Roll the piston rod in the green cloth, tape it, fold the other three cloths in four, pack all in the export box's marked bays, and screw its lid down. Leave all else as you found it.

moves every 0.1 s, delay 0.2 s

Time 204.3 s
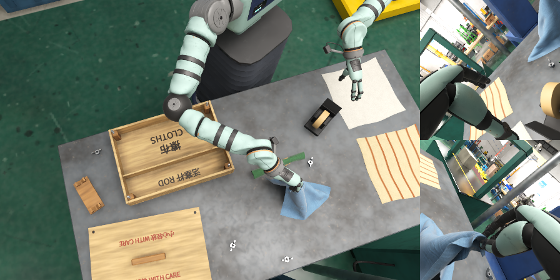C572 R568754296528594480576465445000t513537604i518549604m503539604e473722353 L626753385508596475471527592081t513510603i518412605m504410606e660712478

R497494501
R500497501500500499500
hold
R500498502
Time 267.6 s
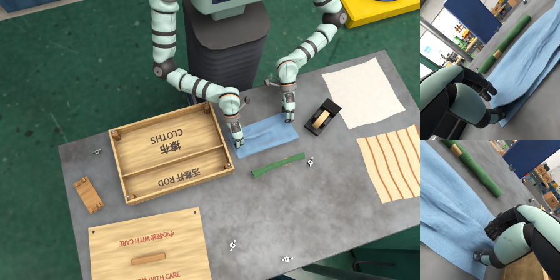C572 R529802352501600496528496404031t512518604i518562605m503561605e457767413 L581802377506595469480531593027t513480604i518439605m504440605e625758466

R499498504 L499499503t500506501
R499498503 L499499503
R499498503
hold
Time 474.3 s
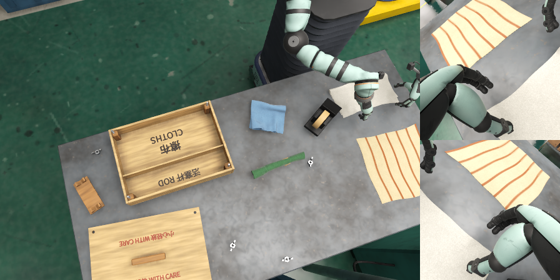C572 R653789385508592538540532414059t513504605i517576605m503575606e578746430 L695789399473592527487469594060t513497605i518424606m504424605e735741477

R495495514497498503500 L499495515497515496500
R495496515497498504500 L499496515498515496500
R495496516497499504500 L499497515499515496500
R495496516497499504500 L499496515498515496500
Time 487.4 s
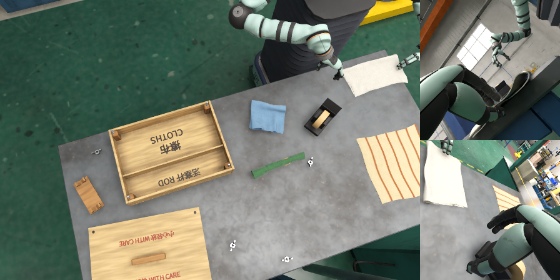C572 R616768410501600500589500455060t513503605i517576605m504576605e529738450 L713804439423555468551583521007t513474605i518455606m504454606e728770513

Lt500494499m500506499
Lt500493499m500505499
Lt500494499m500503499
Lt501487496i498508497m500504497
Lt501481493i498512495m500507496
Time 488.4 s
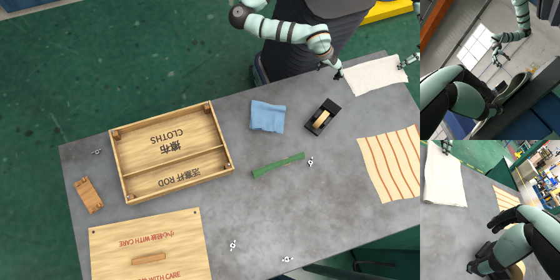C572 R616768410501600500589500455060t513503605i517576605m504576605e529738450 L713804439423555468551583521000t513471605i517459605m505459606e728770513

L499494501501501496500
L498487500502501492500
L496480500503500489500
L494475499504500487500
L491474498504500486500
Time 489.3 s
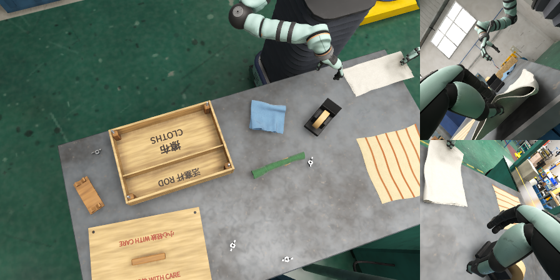C572 R616768410501600500589500455060t513503605i517576605m504576605e529738450 L709791438443579476574562528000t512471605i517459605m505459606e732770522

L480481494504500486500
L478482494504500486500
L477484494504500486500e504493482
L476487494505500486500e502493478
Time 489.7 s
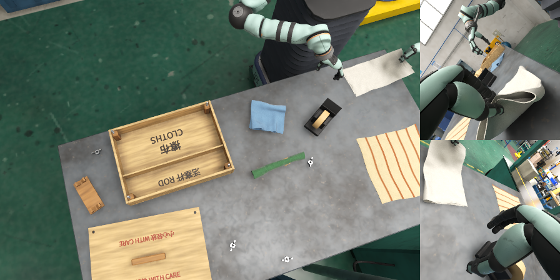C572 R616768410501600500589500455060t513503605i517576605m504576605e529738450 L701783436463591482585541532000t512471605i517459605m505459606e736767518

L475488493505500486500e501491474
L475491493504500486500
L474493493504500486500
L474496493504500486500
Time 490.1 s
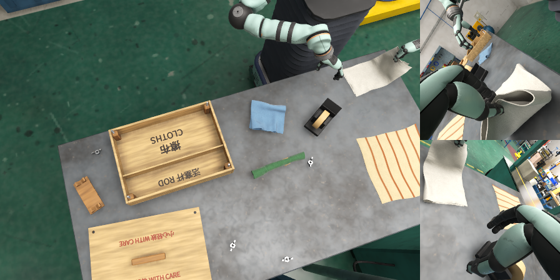C572 R616768410501600500589500455060t513503605i517576605m504576605e529737450 L691778432484598489592519535000t513471605i517459605m505460606e736763507

L473498493504500486500
L474500493505500486500
L474502493505500486500e483489467
L475505493504500485500e479490468
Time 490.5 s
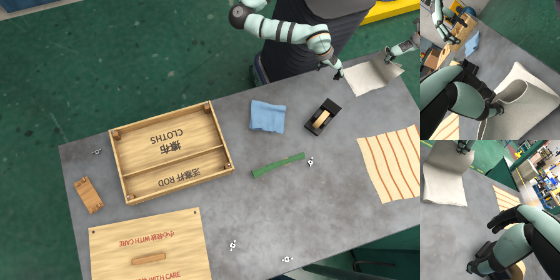C572 R616768410501600500589500455060t513503605i517576605m504576605e529737450 L680777429506600496594496535000t513471605i517459605m505460606e733757493

L475507493504500485500e478488470
L477509494504500485500e476488472
L478511494505500486500e473489475
R501499502 L480513495505500486500
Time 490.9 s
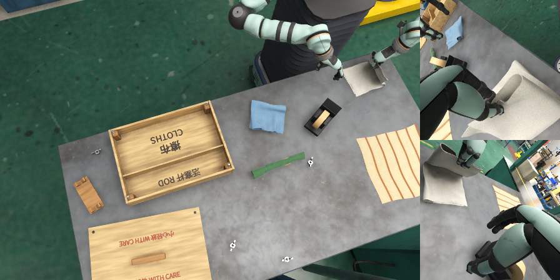C572 R616768410501600500589500455060t513503605i517576605m504576605e529737450 L670780425529596504590472534000t513471605i517459605m505460606e724752479

L483514496504501486500
L488511498502501489500
L493505499501500494500
L497501501500500498500
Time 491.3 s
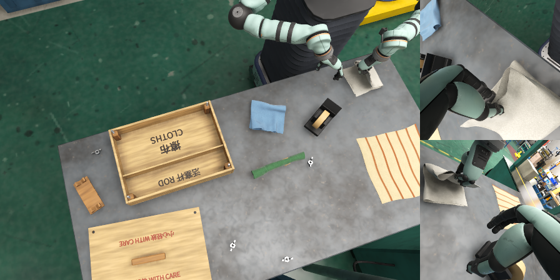C572 R616768410501600500589500455060t513503605i517576605m504576605e529738450 L662787422549587510581451531000t513471605i517459605m505460606e712748471

hold
L501499502500500500500
hold
hold
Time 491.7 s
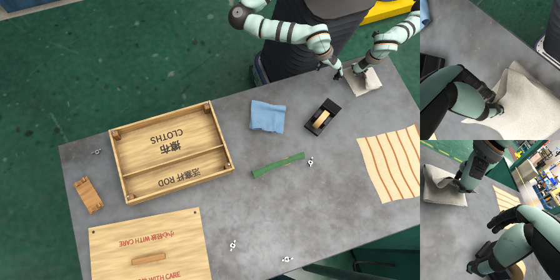C572 R616768410501600500589500455060t513503605i517576605m504576605e529738450 L661788422552585511579447530000t513471605i517459605m505460606e711748470

hold
hold
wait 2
R501498501 L499501500501500498500
L497505500501500496500
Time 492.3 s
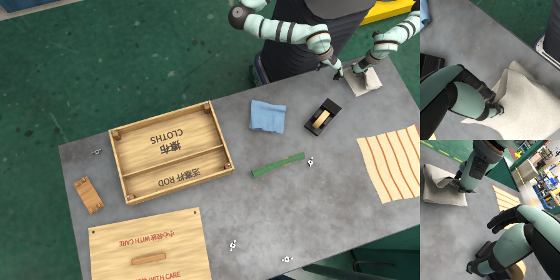C572 R616768410501600500589500455060t513503605i517576605m504576605e529738450 L661788422552585511579447530000t513471605i517459605m505460606e711748470

L495508500502500494500
L494510499502500493500
L494512499502500494500
L496513500501500495500
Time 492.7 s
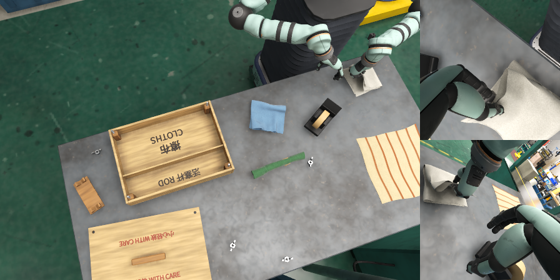C572 R616768410501600500589500455060t513503605i517576605m504576605e529738450 L659792422559580514575440528000t513471605i517459605m505460606e705747468

L498512500
L499511500
L499509501
L500505502
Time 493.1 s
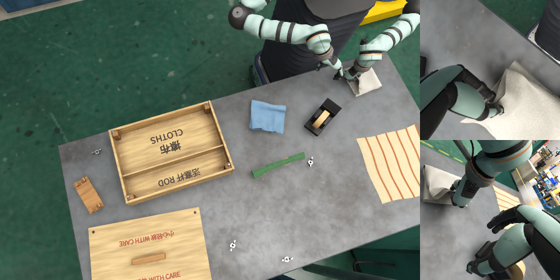C572 R616768410501600500589500455060t513503605i517576605m504576605e529738450 L658798421563577515572436528000t513471605i517459605m505460606e701747468

L500501502
hold
hold
L501499501
hold
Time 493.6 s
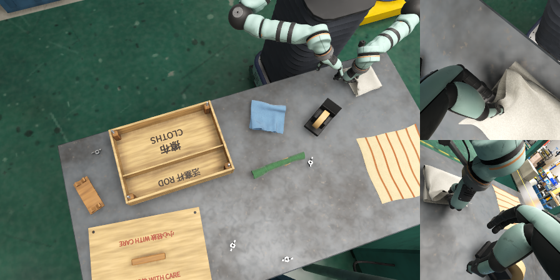C572 R616768410501600500589500455060t513503605i517576605m504576605e529738450 L657800421562577515572436528000t513471605i517459605m505460606e700748469

L499499502
L498499503
L497499503
L497499503
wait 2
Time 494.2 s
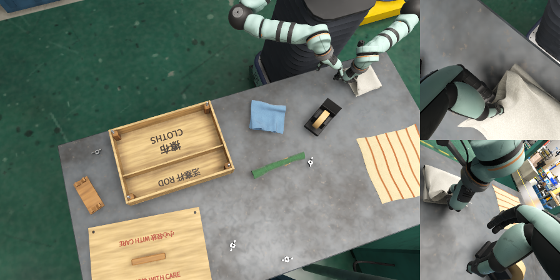C572 R616768410501600500589500455060t513503605i517576605m504576605e529738450 L656800422563577515572436528000t513471605i517459605m505460606e700748469

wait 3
L501498501
hold
L501498502
hold
hold
L500497501m499506496
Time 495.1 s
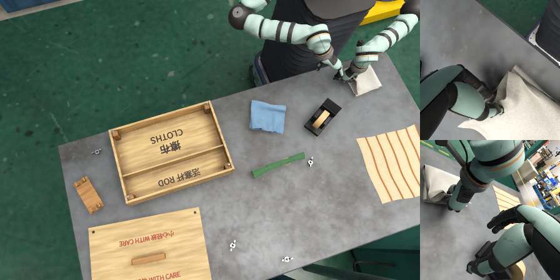C572 R616768410501600500589500455060t513503605i517576605m504576605e529738450 L656800422562577515572436528000t513471605i517459605m505460606e700748469

L499496501500500501500t501489496i501503499m498498499
L499496501499500502500t500507499i502485502m499486500
L499496500t500519499i501472501m499473500
L500496500500500501500t500522499i500470499
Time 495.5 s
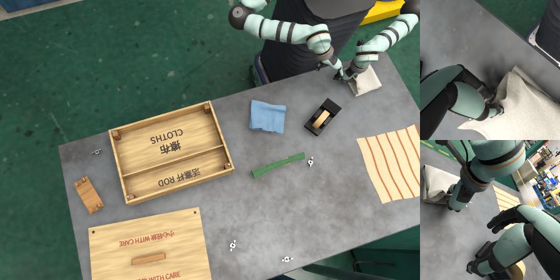C572 R616768410501600500589500455060t513503605i517576605m504576605e529738450 L656799422562577515572437528001t513471605i517459605m504458606e700748469

L499495501500500502500t500517500i500480498m500485499
L499495501t500508500i500491498m500491499
L499496501499500501500
L499496501499500502500
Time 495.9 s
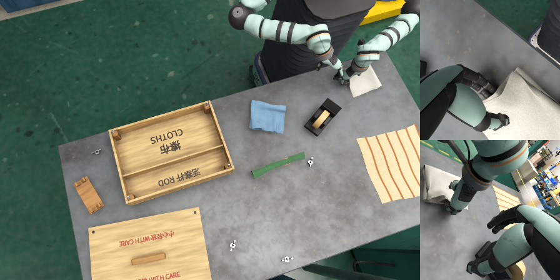C572 R616768410501600500589500455060t513503605i517576605m504576605e529738450 L655798421560579514574439528046t513491604i518430606m503434606e700748469

L499496501
L499496501500500501500
L499496501499500501500
L500497501499500501500
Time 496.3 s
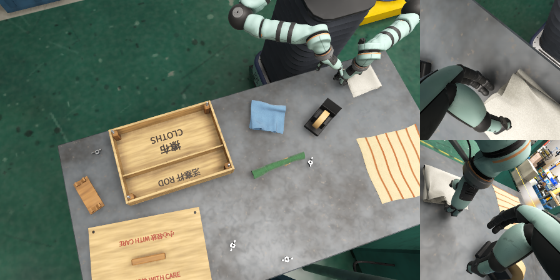C572 R616768410501600500589500455060t513503605i517576605m504576605e529738450 L654797421558580513575440529050t513492605i518429605m503429605e701748469

hold
hold
hold
hold
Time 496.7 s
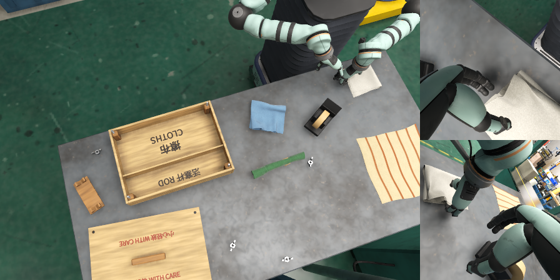C572 R616768410501600500589500455060t513503605i517576605m504576605e529738450 L654796421558581513576441529050t513492605i518429605m503429605e701748469

R501498502500498500500i500499500 L501489501499500503500t500505500i500495500m500495500
R502499503500496500500t500508500i500494500m500497500 L502480502498500507500
R505499504500494500500t500501500i500498500m499498500 L506472502497498511500t500504500
R508500505500492500500t500506500i500496500m500497500 L512467501496496513500
R510503506499491501500t500498500i500501500m500499500 L522471500496492512500
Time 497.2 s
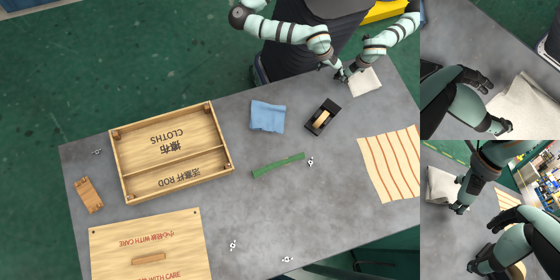C572 R616768411501600500591499460053t513507605i517572605m504574605e530738449 L654789421549586511581450532059t513496605i518425605m503425605e707748469

R513505506499491500500 L530479499497488510500
R514506506500492500500 L533485499498485508500
R514506506500493500500 L535487499498485507500
R514506506500492500500 L535487499498485507500
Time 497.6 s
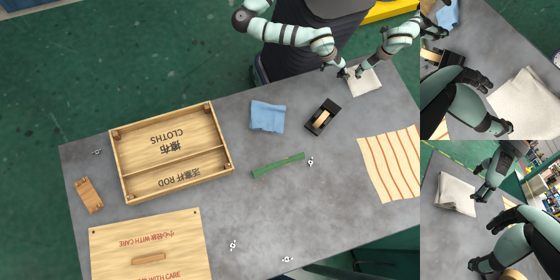C572 R621771413500600500596500472054t513506605i517573605m504573605e533740447 L665780421533594513581465548060t512497605i518425605m503425605e721748474

R514506507500492500500 L534488499498485507500
R515506507500493500500 L534489498497484506500
R518507508500493500500 L532491497497484505500
R520508509500493500500 L530493495498484504500
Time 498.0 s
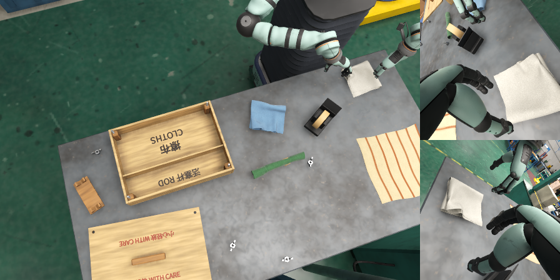C572 R628774415500600500599500483055t513505605i517573605m504573605e538743445 L680775420520597515570475567060t512497605i518425605m503425605e732749482

R522507509500494500500 L527494494498484503500
R524508510500494500500e522513495 L525496493497484502500
R526508510500494500500e524514496 L523498491497483502500
R527508511499494500500 L522498490498483501500
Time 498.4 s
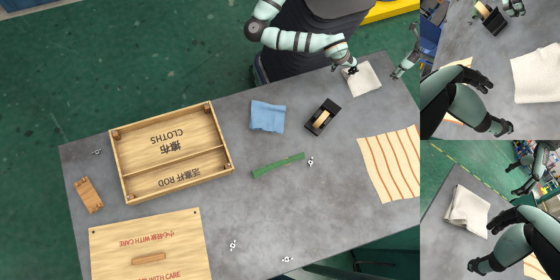C572 R637779419500600500600500493055t513505605i517573605m504573605e547748442 L692773417511598515553482583060t512497605i518425605m503425605e738749487

R527508511499495500500 L522499491498484501500
R527508511500495499500 L521499491497484501500
R527509511500495499500 L521498491497483500500
R527509510500494500500 L521498491497483500500e500503502
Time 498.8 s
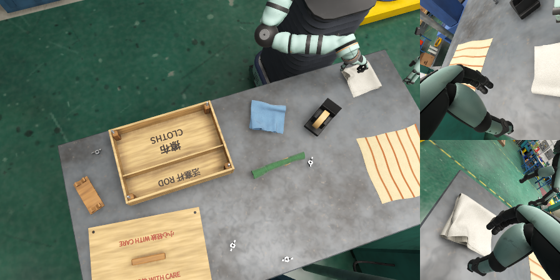C572 R651784424500600500600500503055t513505605i517573605m504573605e557753440 L703773412504599513527486595060t512497605i518425605m503425605e740749490

R527511511500494500500 L520498491497484501500
R527516511500495499500 L516499493498487501500
R525520510500495499500 L511499495499491500500
R517517507500496499500 L505499498499495500500
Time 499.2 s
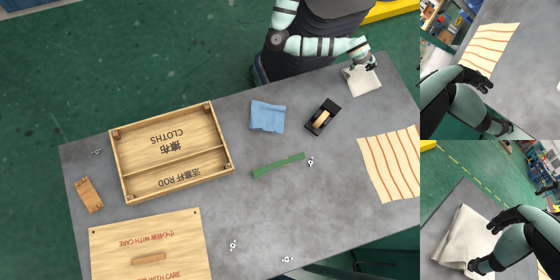C572 R661789428500600500599500510055t513505605i517573605m504573605e569756440 L710773408500599511508489599060t512497605i518425605m503425605e741749491

R509512504 L501498500
R503505502e505505506
R500500502
hold
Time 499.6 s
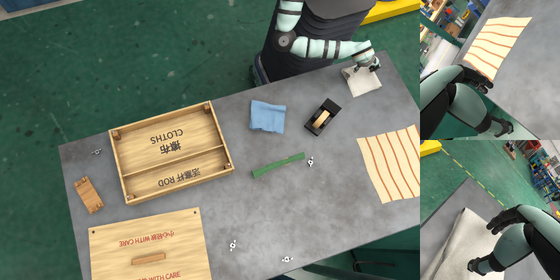C572 R667795429501600501599499514055t513505605i517573605m504573605e574759442 L712773407500599510503490599060t512497605i518425605m503425605e741749491

hold
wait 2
R500498500 L498498501
R500498499
hold
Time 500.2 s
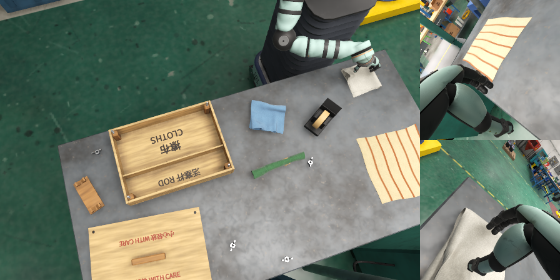C572 R667795430501600501599499514055t513505605i517573605m504573605e574760442 L712773407500599510503490599060t512497605i518425605m503425605e741749491

L499499500
hold
hold
R499501501500498500500
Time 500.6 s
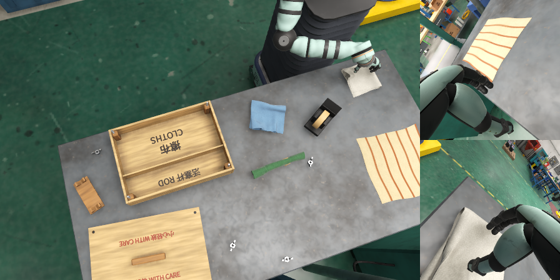C572 R667795429501600501599499514055t513505605i517573605m504573605e574759442 L711773407500599510503490599060t512497605i518425605m503425605e741749490

R499504501500497500500
R499507500499497500500
R499509500499496500500
R500510500500495500500
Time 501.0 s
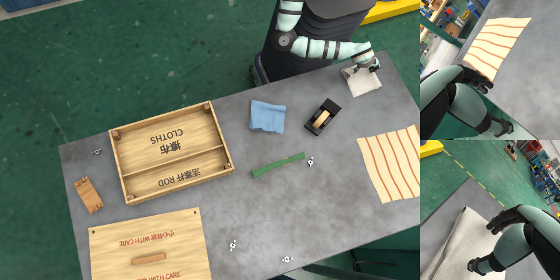C572 R667797429501600501599499517055t513505605i517573605m504573605e574760443 L711773407500599510503490599060t512497605i518425605m503425605e741749490

R500510500500495500500
R500507500500497500500
R500504500500498500500
hold
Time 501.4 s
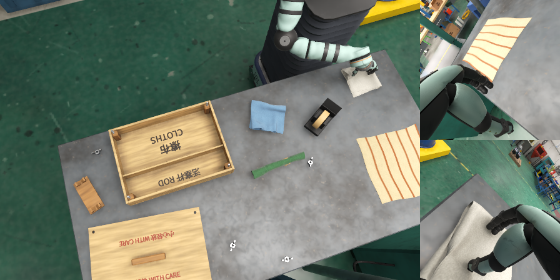C572 R667802429501600500597499523055t513505605i517573605m504573605e575760443 L711773407500599510503490599060t512497605i518425605m503425605e741749490

hold
R499499501
hold
hold
hold
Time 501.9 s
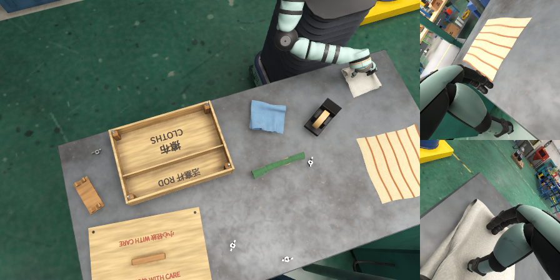C572 R667803428501600500597499525055t513505605i517573605m504573605e576760443 L711773407500599510503490599060t512497605i518425605m503425605e741749490

R495499502
R489499503
R483499504
R479499505t500500499
R478498506
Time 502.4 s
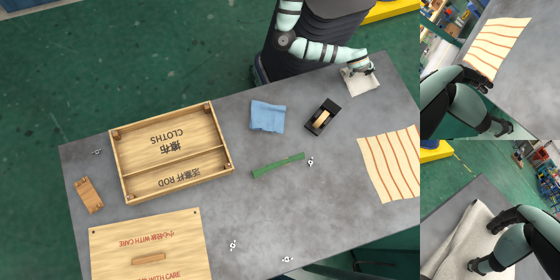C572 R663803429501600500597499524055t513505605i517573605m504573605e571760444 L711773407500599510503490599060t512497605i518425605m503425605e741749490

R478499506
R478499505
R478499505
R479499505t500500501
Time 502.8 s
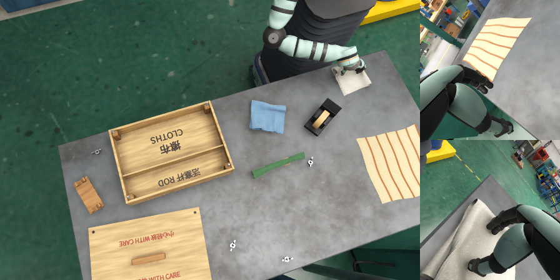C572 R653803431501600500597499524055t513506604i517573605m504573605e562760446 L711773407500599510503490599060t512497605i518425605m503425605e741749490

R478499504e482499508
R478499502
R478499500
R478499499
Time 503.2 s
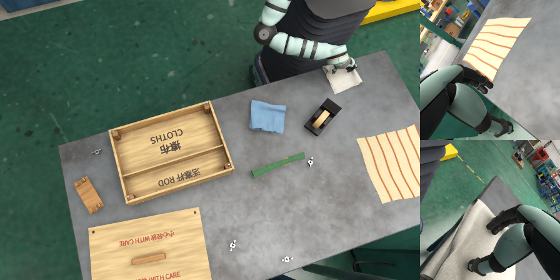C572 R644802432501600500597499524054t513506605i517573605m504573605e553759450 L711773407500599510503490599060t512497605i518425605m503425605e741749490

R478499498
R478499497
R479499496
R479499495t500499499
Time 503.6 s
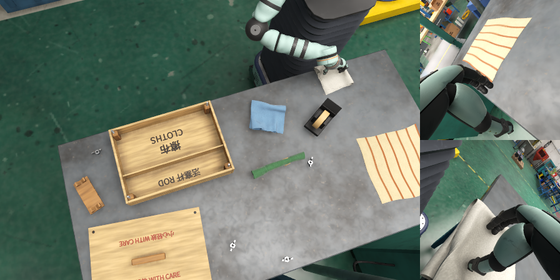C572 R633802431501600500597499525054t513506605i517573605m504573605e545756452 L711773407500599510503490599060t512497605i518425605m503425605e741749490

R479499495
R479499495
R479499495
R479499495e488494507
